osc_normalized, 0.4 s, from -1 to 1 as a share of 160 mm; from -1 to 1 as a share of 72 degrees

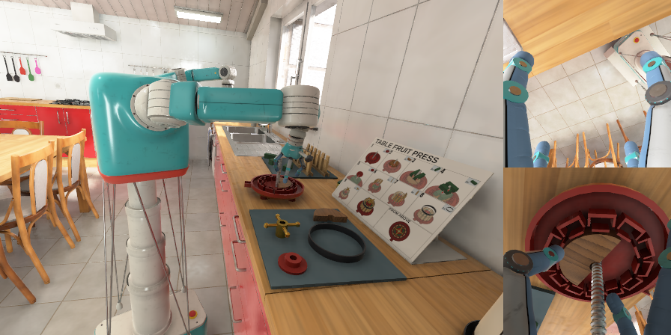R 506 -231 110, 5 21 -98, -71 70 12, 65, tips 0 -39 123, 95 0 110, 0 39 123, -96 0 109. L 457 233 264, 0 0 -100, 0 -100 0, 126, tips 0 73 123, 73 0 123, 0 -73 123, -73 0 123. Base. Camera -113 -889 416, 53 78 -32, 84 -54 8

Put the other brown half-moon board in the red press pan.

[-0.004, -0.387, -0.105, -0.022, -0.023, -0.272, -0.17, 0.000, -0.006, 0.000, 0.005, 0.000, -0.006, 0.000, 0.006, 0.000, 0.000, 0.000, 0.000, 0.000, 0.000, 0.000, 0.000, 0.000, 0.000, -1.00, 0.000, 0.000, 0.000, 0.000, 0.000, 0.000, 0.000, 0.000, 0.000, 0.000, 0.000, 0.000, 0.000, 0.000, 0.000]
